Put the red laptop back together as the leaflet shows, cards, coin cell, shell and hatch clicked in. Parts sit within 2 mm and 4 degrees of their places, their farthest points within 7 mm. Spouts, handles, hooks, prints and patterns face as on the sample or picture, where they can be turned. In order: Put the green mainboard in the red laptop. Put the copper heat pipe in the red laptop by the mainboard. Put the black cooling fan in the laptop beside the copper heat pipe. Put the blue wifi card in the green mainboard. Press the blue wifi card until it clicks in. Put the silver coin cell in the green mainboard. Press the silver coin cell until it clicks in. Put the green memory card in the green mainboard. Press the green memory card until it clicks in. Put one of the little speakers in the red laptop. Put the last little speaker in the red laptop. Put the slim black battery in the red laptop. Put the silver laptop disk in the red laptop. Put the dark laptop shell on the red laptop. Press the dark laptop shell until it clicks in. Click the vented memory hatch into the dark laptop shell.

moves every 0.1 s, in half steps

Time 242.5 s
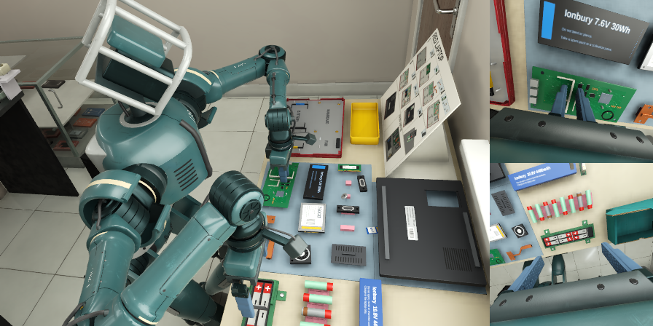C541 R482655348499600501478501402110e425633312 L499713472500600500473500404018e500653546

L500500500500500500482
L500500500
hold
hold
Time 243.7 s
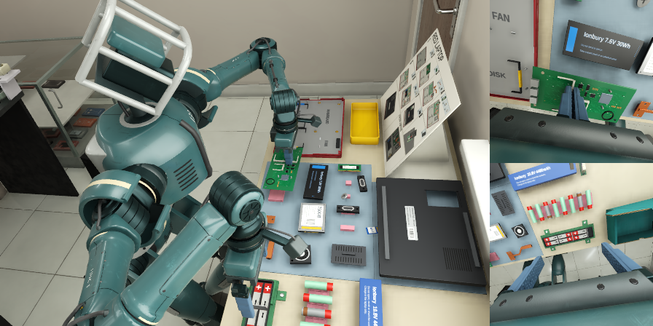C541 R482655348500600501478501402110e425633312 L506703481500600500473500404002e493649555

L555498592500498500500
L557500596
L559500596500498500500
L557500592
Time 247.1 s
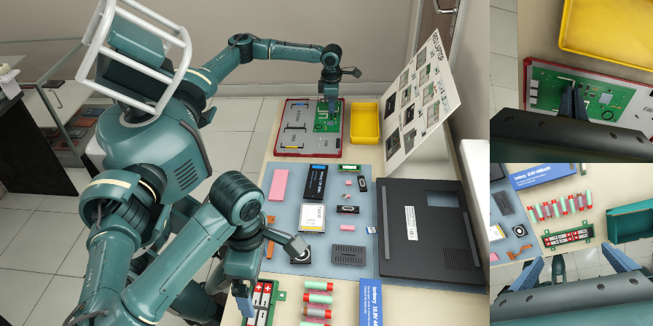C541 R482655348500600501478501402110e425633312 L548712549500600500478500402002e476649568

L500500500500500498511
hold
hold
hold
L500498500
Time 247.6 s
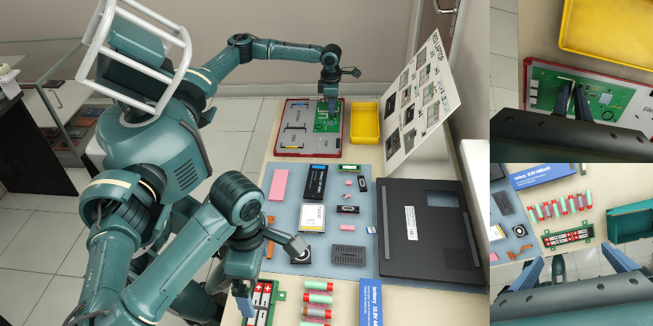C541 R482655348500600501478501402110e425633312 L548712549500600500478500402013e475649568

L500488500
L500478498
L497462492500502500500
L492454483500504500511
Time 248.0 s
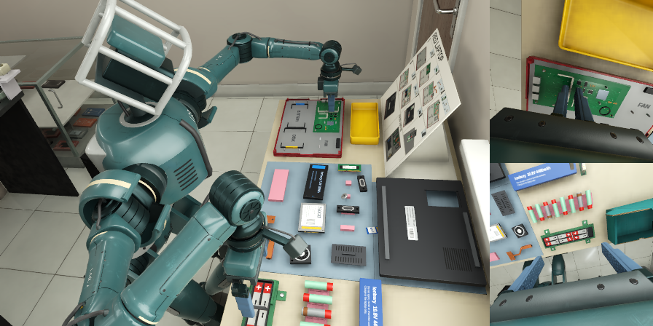C541 R482655348499600501478501402110e425633312 L547708549501600500478500402013e475648568

L481460458500506500500
L468476433500510502500
L460488414500514502500
L455496404500514500500
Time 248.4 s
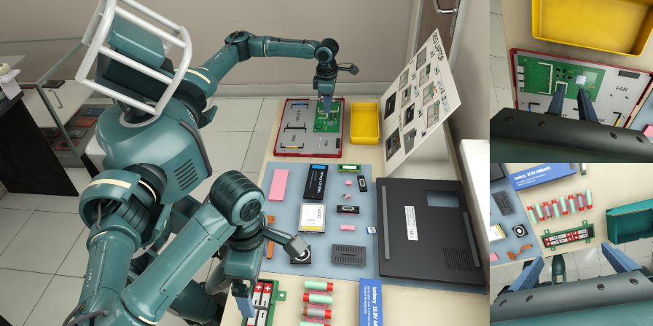C541 R482655348499600501478501402110e425633312 L543702538500600500472500404024e474648569

L453500401500514500500
L453502401498514500500
L453502403498516502500e525496487
L453500401500516502500e532496484
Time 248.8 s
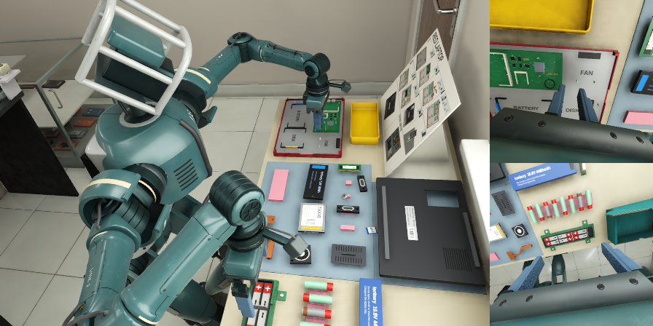C541 R482655348500600501478501402110e425633312 L531702515500600500460500408024e477648567

L455500402500514500500e542496475
L453500401498514500500
L453498401498514500500
L453500403500514502500
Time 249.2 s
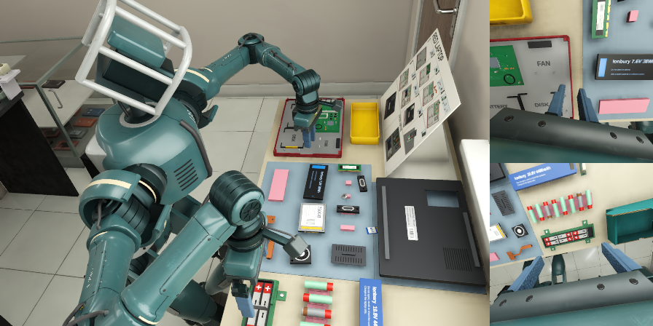C541 R482655348499600501478501402110e425633312 L521701493501600500451500413024e487648560

L455502402500516502500
L455500402500516500500
L455500402498514500500
L455500402498514500500e560498421
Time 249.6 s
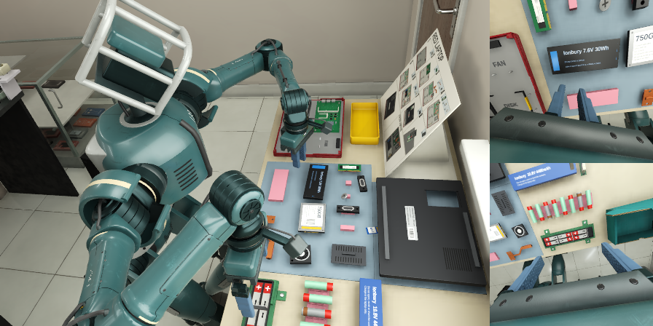C541 R482655348500600501478501402110e425633312 L510702472500600501441501419024e500649546

L453500403500514500500e558496409
L453500403500514500500e553498399
L453500403498514500500
L453500403498516500500
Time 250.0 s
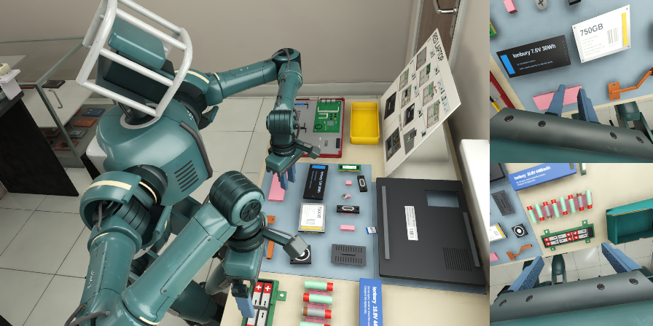C541 R482655348499600501478501402110e425634312 L501702454501600501434501425024e512649525

L455498402500516500500
L453500403500514502500
L453502403498514502500
L456504408498514500500
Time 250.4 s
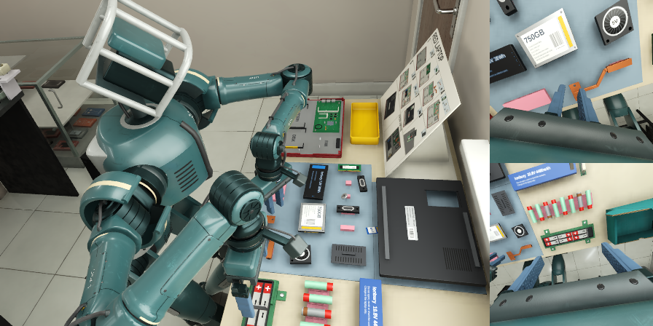C541 R482655348499600501478501402110e425634312 L490702430500600501425500434024e516649500

L463514424500512500500
L473524443500510500500
L486528467
L495524489e497508488
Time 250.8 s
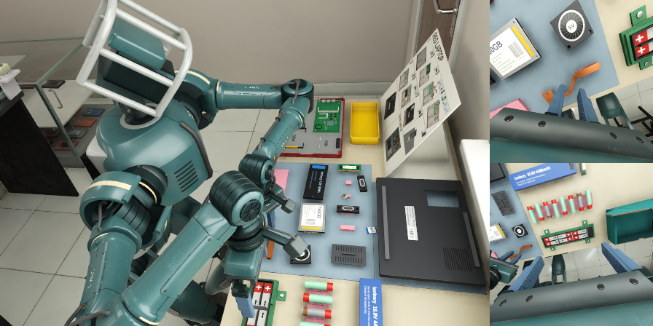C541 R482655348499600501478501402110e425634312 L484706417500600501421501439024e515652485

hold
L500504500
hold
hold
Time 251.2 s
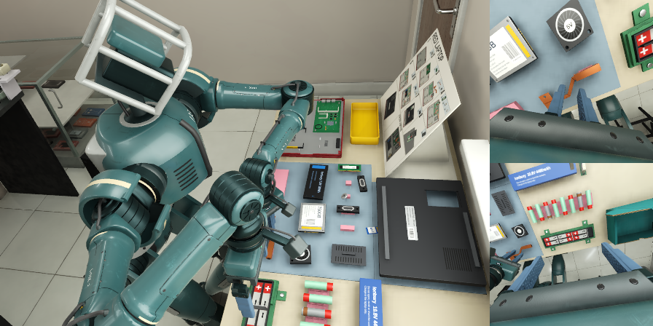C541 R482655348500600501478501402110e425633312 L484708417500600501421500439024e515652485

hold
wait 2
L500506502
L500512502
L500518500
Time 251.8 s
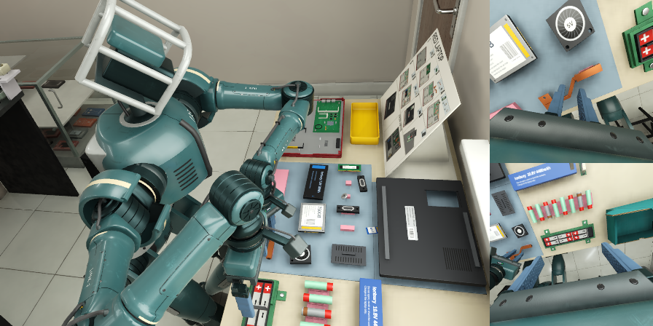C541 R482655348500600501478501402110e425633312 L484709417500600501421500439024e515653485

L500520500
L500518500
L500514500
hold
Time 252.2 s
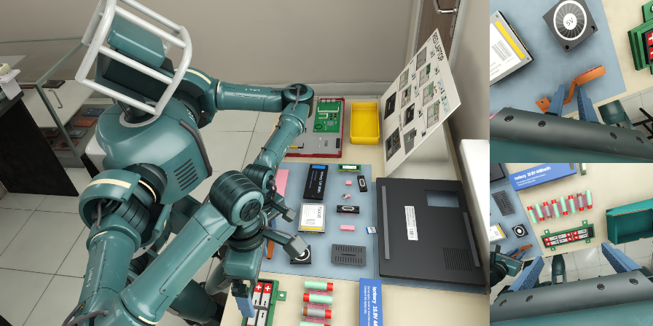C541 R482655348500600501478501402110e425633312 L484713417500600501421500439024e514655485

L500502500
L500500500498500500476
hold
hold
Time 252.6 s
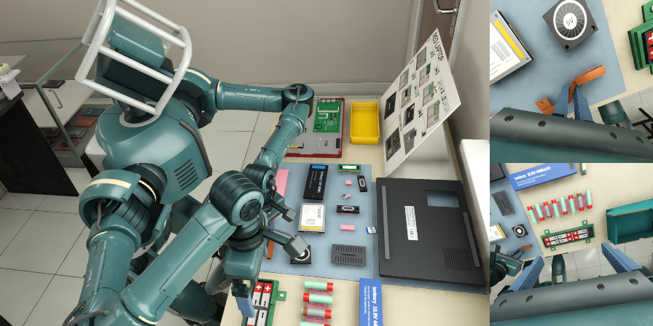C541 R482655348500600501478501402110e425633312 L484713417500600500421500439012e514655486

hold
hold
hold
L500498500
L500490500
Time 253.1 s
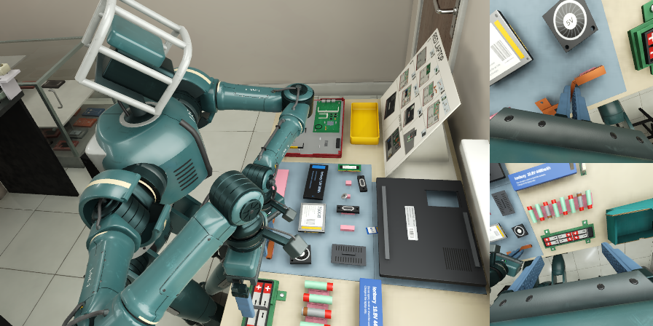C541 R482655348500600501478501402110e425633312 L484713417500600500421500439006e514655486

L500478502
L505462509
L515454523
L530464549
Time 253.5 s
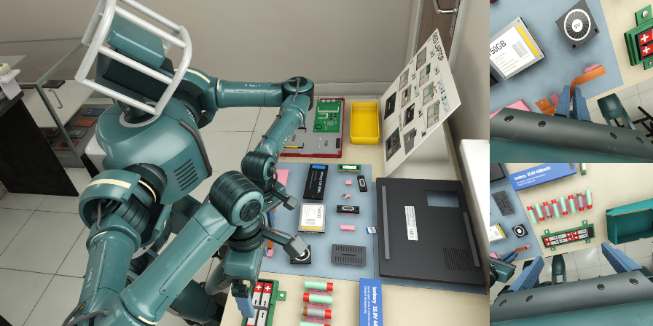C541 R482655348500600501478501402110e425633312 L485706420500600500421500439007e515651488

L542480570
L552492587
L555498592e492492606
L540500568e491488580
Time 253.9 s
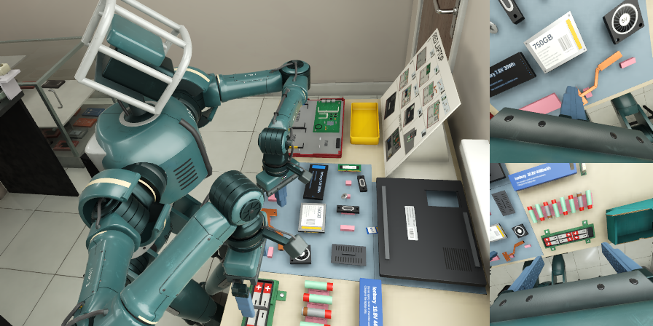C541 R482654348500600501478501402110e425633312 L497703439500600499421500439000e515650509

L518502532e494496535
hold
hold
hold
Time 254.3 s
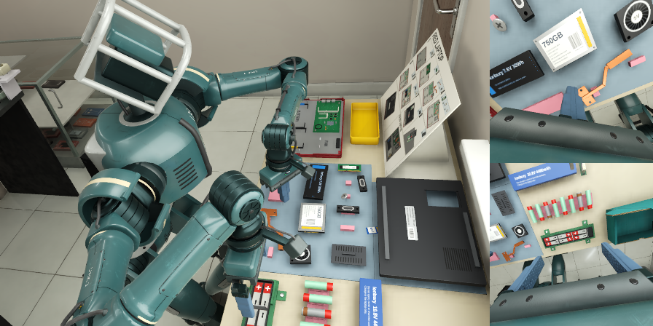C541 R482655348500600501478501402110e425633312 L498703441500600500421500439000e515649514

hold
L497500494500498502515
L495502489500496504500
L489504477501492508500
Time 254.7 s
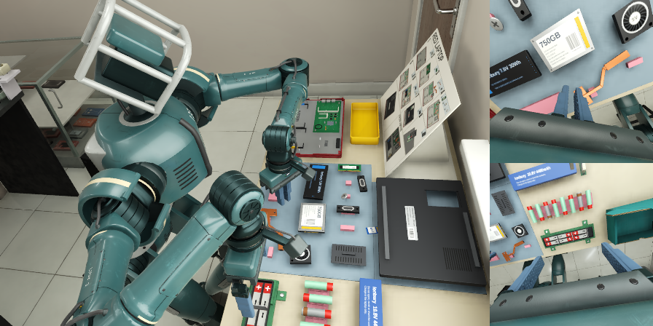C541 R482655348500600501478501402110e425633312 L497703439498600500422498438015e515649513

L484506466501488512500
L479508452502484516500
L476508446502482518500
L478510450500484518500
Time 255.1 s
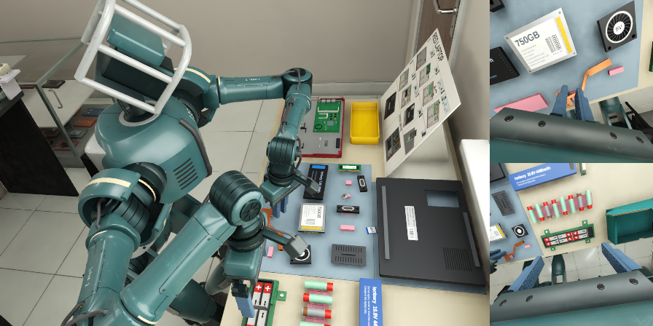C541 R482655348500600501478501402110e425633312 L493705430488599501429492430015e516653503

L481510460500488516500
L489510473501492510500
L492510485500494504500
hold
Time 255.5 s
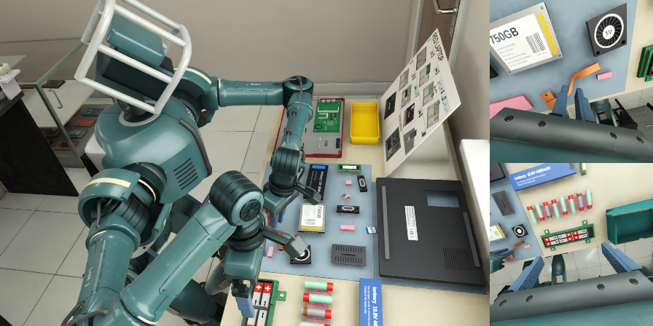C541 R482655348500600501478501402110e425633312 L490707424479598500436486424015e515656497

hold
hold
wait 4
L500508500500500502509
L498514500
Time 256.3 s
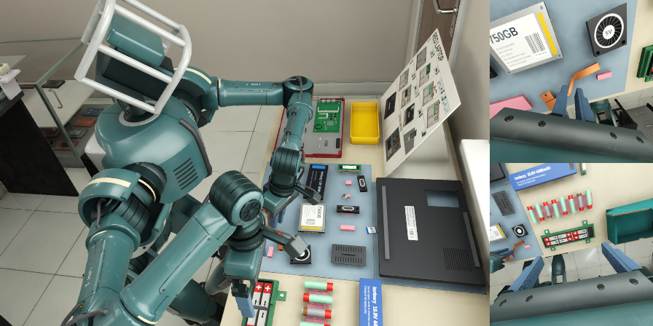C541 R482655348500600501478501402110e425633312 L490708424479598500436486425015e515656497

L494524501
L492528501500502502500
L494524501
L498518500500500500500
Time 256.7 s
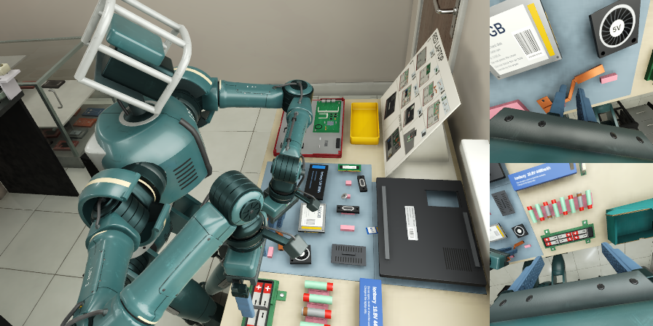C541 R482655348500600501478501402110e425633312 L489712424478597500435486425020e515659497

L498510500
hold
hold
L500500500500500500476
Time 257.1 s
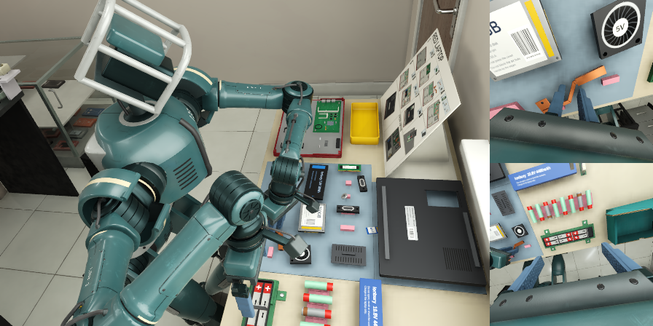C541 R482655348500600501478501402110e425633312 L489714424478598500436486425024e515660497

hold
hold
hold
hold
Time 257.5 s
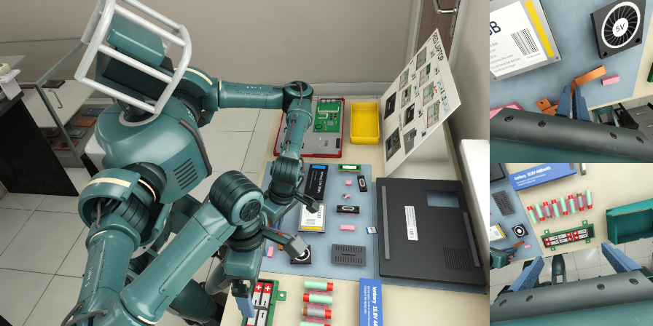C541 R482655348500600501478501402110e425633312 L489714424478598500436486425006e515660497

hold
L500498500
L500490500
L500478500
L502462504
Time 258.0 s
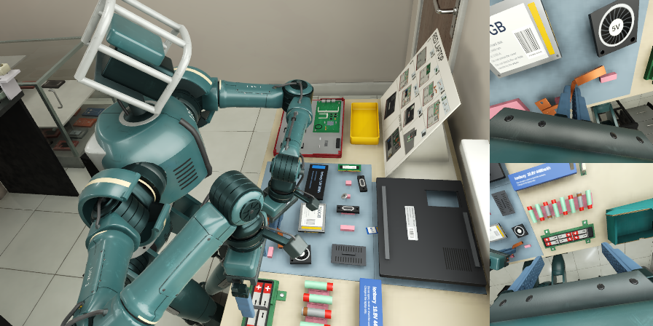C541 R482655348500600501478501402110e425633312 L489712424478598500436486425006e515659497

L508452513e506466513
L520458534500502498500e504466536
L535472557500504496500e499482561
L545486575500504496500e493492581
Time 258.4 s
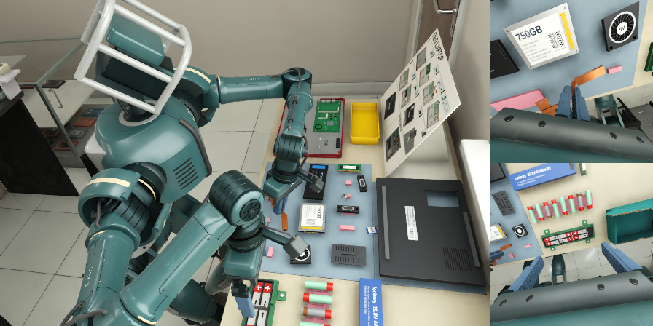C541 R482655348500600501478501402110e425633312 L493703431480598500434486426006e516653505

L550498587499506494500e486492592
L554500591501506494500
L555500592501506494500
L552502591499506494500
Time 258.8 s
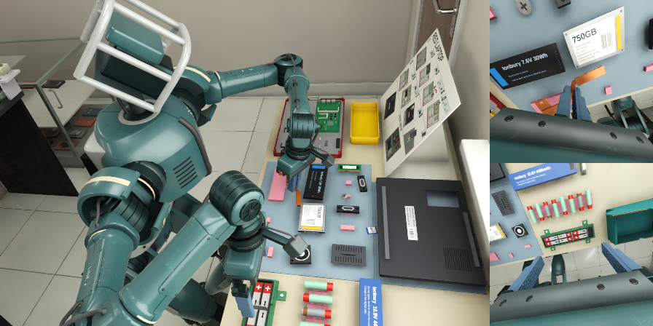C541 R482655348499600501478501402110e424632312 L506703453484599500430489429006e512652525

L555500592499504492500
L555500592501504494500
L554500591501506494500
L554500591499506494500
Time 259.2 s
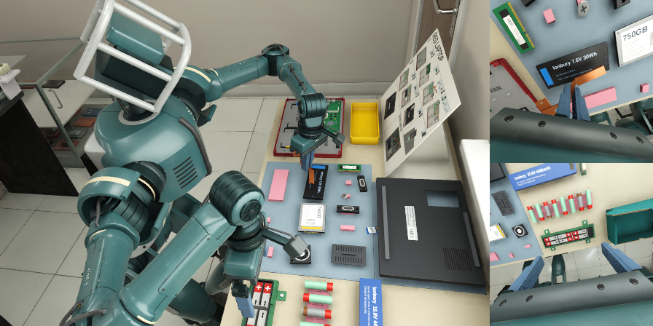C541 R482655348499600501478501402110e424632312 L518703473489599501427492432006e503651542

L555500592499506492500
L552500591501506494500
L552500591501506494500
L554500591499504492500
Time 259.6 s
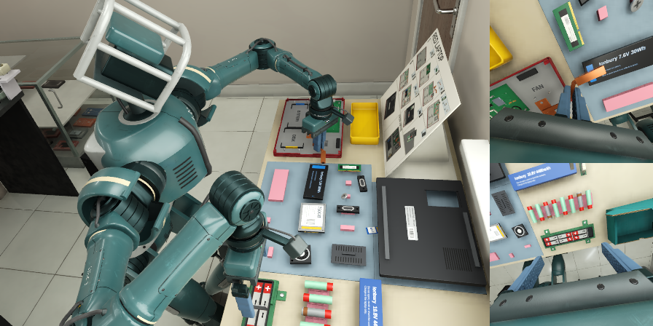C541 R482655348500600501478501402110e424632312 L529703492494600500424496435006e493650554

L555500592499504492500
L552502591501506494500
L550504587501506494500
L542512572499504494500e478494519
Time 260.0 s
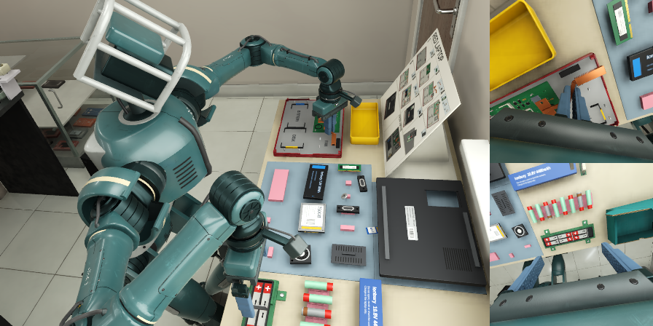C541 R482655348500600501478501402110e424632312 L541704511498600500422499438006e486649561

L532520553500504496500
L519522530
L507522511
L500514502
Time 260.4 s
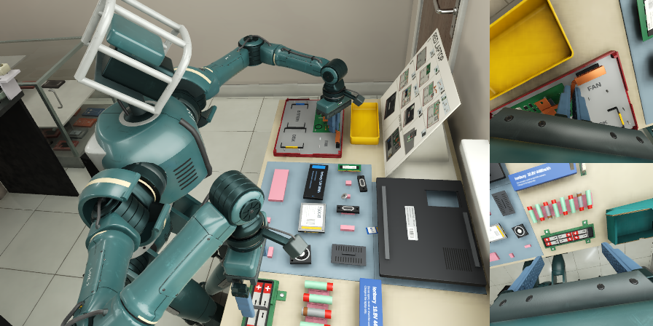C541 R482655348500600501478501403110e425633312 L544708517500600500421500439006e485649562

L498504500500500498500
hold
L500500498
hold
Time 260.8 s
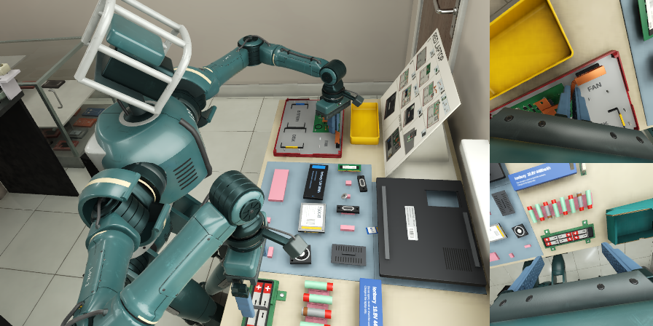C541 R482655348500600501478501402110e425633312 L544709517501600500421500439006e484650562

hold
hold
L502504500
L502508498
L500512498
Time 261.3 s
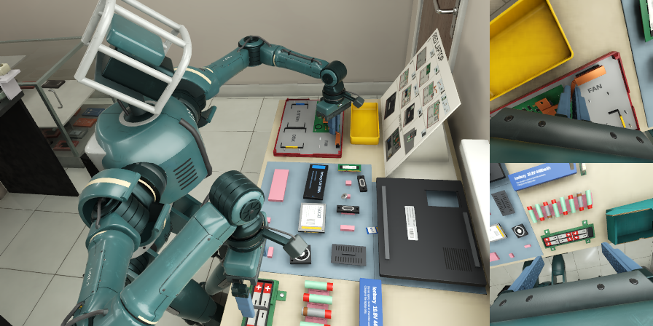C541 R482655348499600501478501402110e425633312 L544710517500600500421500439006e484650562

L500512500
L500512500
L500510500
hold
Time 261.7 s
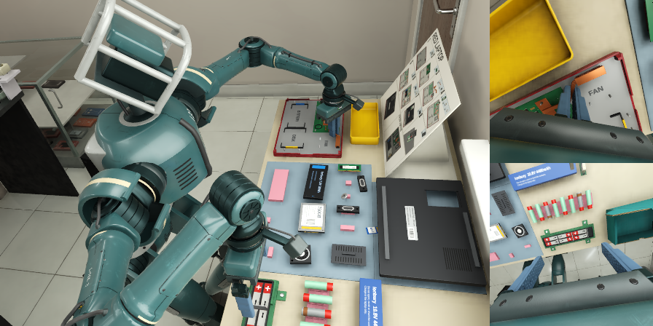C541 R482655348500600501478501402110e425633312 L544712516500600500421500439006e485651562

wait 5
L500500500500500502510
hold
hold
hold
L500498500
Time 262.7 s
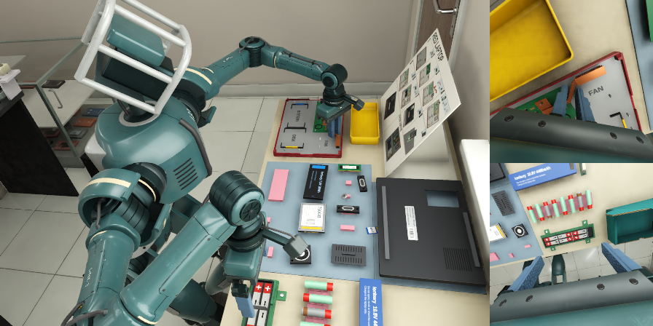C541 R482655348500600501478501402110e425633312 L544712516500600500421500439016e485651562

L500490500
L500478498
L497462492500498500500
L494454481500494500540
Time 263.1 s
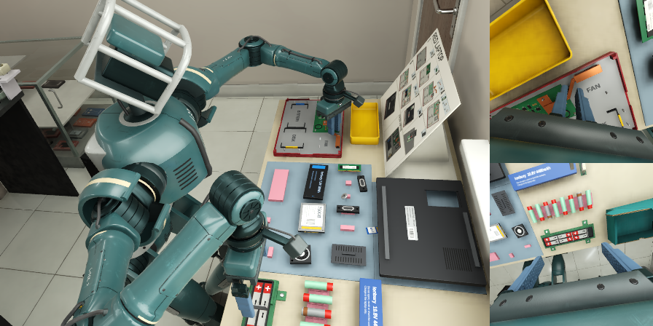C541 R482655348500600501478501402110e425633312 L544707516500600500421500439016e485650562

L485462455500490500540
L476478430500486500540
L472490411500482500540e533492474
L467496403500480500500e538498466
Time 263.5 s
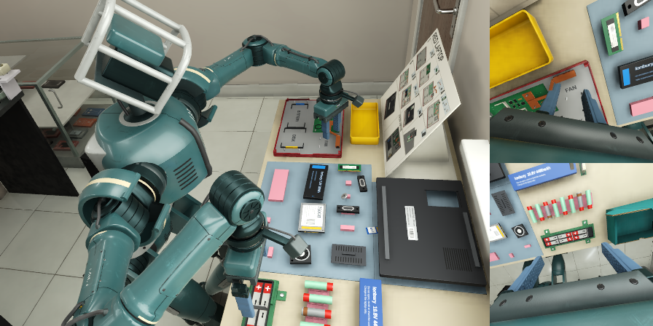C541 R482655348499600501478501402110e425633312 L540702505500600500426500432041e489648558

L465500399500480500500e542502461
L464502397500480500500
L466500397500480500500
L467498399500480500500
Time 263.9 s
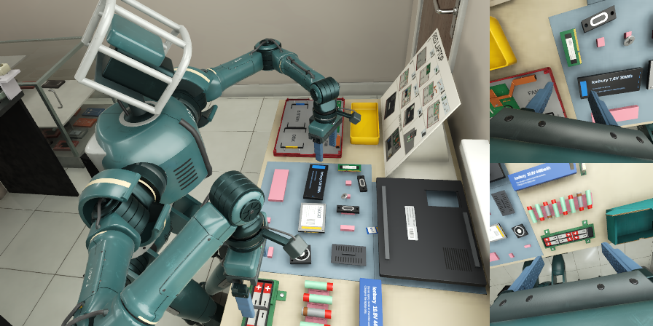C541 R482655348499600501478501402110e425633312 L533701483500600501437501422067e499649548

L464500397498478500500
L464500397498478500500
L465500399500480500500e543502417
L466502397500480500500e539498415
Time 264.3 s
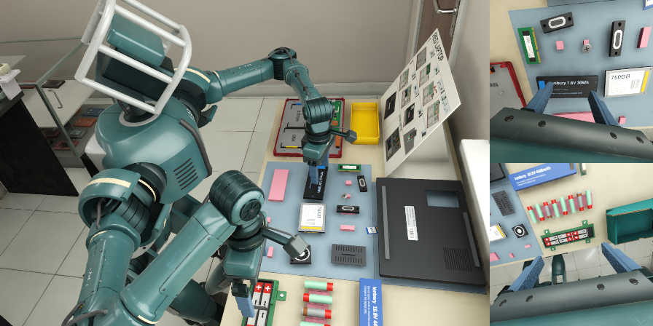C541 R482655348500600501478501402110e425633312 L524701458500600501452501412067e509650531

L467500399498480500500e532498412
L465500399498478500500e528500404
L465500399500478500500
L467500399500480500500
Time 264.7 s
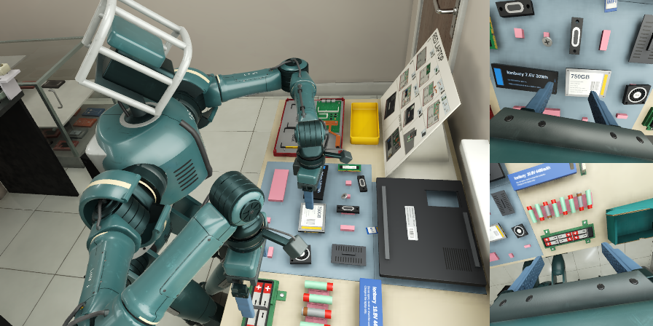C541 R482655348499600501478501402110e425634312 L516702436500600501466501406067e515650511

L466498397498480500500
L465500399498480500500
L465502399500480500500
L467504405500480500500
